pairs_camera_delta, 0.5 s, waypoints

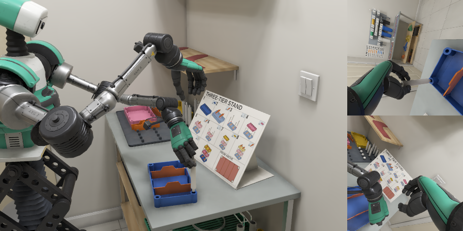R 42 -70 1047, 14 88 45, 65 -43 63, 29, tips 15 25 124, 21 69 125, 4 69 125, -12 70 122, -28 72 109. L 60 159 1128, 55 80 24, 10 -35 93, 11, tips 15 -32 124, 24 -57 125, 6 -60 125, -10 -42 57, -22 -42 52. Base. Camera 694, -4 -94 -34

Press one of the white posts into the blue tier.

R: grip=+1 thumb thumb_x=+0 thumb_y=+0 thumb_z=+0 index index_x=+0 index_y=+0 index_z=+0 middle middle_x=+0 middle_y=+0 middle_z=+0 ring ring_x=+0 ring_y=+0 ring_z=+0 little little_x=+0 little_y=+0 little_z=+0 | L: position x=+1 y=+9 z=+3 rotation rx=+0.0 ry=+0.0 rz=-0.1 grip=-11 thumb thumb_x=+1 thumb_y=-7 thumb_z=-2 index index_x=-1 index_y=+3 index_z=-1 middle middle_x=+0 middle_y=+3 middle_z=-1 ring ring_x=+0 ring_y=+0 ring_z=+1 little little_x=+1 little_y=+1 little_z=+1 | base forward=+0 left=+0 turn_left=+0.0
